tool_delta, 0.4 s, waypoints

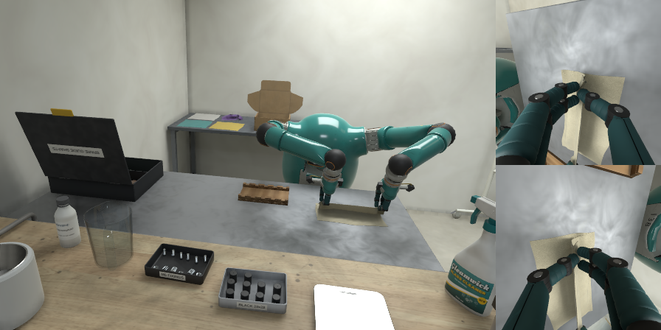R 319 561 1110, 7 88 46, 11 -47 88, 0, tips 0 -8 147, 12 6 147, -12 6 148. L 525 562 1081, 6 89 46, -11 46 -88, 0, tips 0 7 146, 12 -7 147, -12 -5 147. Base. Camera 621, 1 36 93, 100 -3 0

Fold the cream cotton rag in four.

R500480510493500500500t500510496i500493497m500493497 L500520510507500501500t500492496i500507497m500506497 B500500500
